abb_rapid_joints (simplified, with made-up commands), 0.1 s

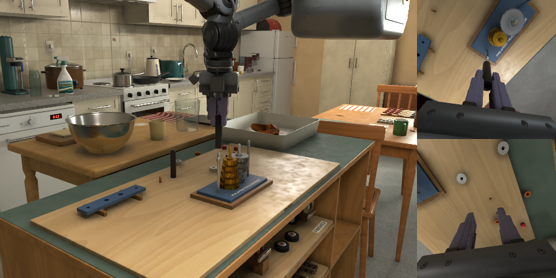R joints 88 35 -110 98 -69 -5 -101, 468 -187 178, 0 0 -100, 96 -27 0, 40. L joints 97 19 -114 132 -70 -8 -46, 283 81 231, -1 1 -100, -91 -41 0, 16. Torso joints 770. Base. Camera -235 882 425, 55 -80 -25, -82 -57 1
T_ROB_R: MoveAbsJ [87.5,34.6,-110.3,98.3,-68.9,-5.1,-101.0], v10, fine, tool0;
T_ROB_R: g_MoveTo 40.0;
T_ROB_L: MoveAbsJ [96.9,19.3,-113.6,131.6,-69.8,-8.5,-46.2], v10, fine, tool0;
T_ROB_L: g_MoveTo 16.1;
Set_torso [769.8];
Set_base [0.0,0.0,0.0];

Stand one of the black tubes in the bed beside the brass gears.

T_ROB_L: MoveAbsJ [96.2,18.5,-113.8,130.3,-69.6,-8.9,-46.5], v60, fine, tool0;
T_ROB_L: g_MoveTo 7.9;
Set_base [-0.2,-0.1,0.0];
